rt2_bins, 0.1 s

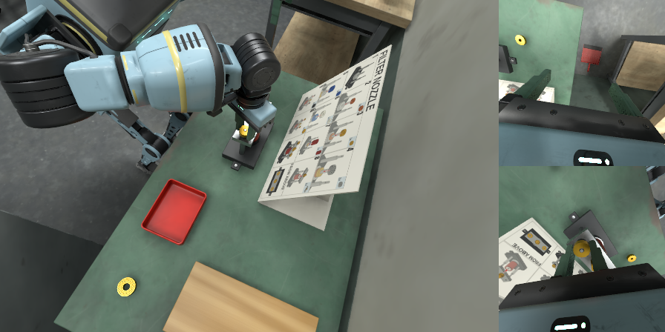R 566 -183 137, 0 1 -100, -93 36 0, 29. L 487 221 197, 0 0 -100, 0 100 0, 110. Base. Camera 674 -513 650, -10 43 -90, 90 43 10

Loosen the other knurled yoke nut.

0 128 128 128 128 127 170 202 128 128 128 128 128 128 0 128 128 128
